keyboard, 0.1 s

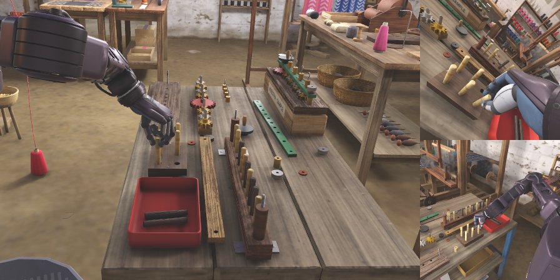R -102 398 809, 0 100 0, 100 0 6, 7, tips 13 29 104, 20 48 106, 6 47 105, -8 34 55, -18 33 50. Base. Camera 482, 2 43 90, 100 -5 0

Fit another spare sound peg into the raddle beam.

> r2 x7 thumb 0 2 0
